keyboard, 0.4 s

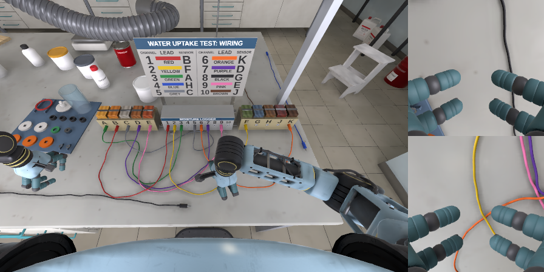R 62 572 184, 0 100 0, -32 0 95, 29, tips 19 -23 109, 19 22 109, -19 23 109, -19 -22 109. L -542 575 211, 1 100 0, -26 0 -97, 28, tips 19 22 109, 19 -22 109, -19 -22 109, -19 22 109. Base. Head 0 56. Camera 644, 0 83 56, 100 0 0

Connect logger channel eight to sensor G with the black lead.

R> a24 f3 s39 e12 L> a78 f4 s28 q9 x1
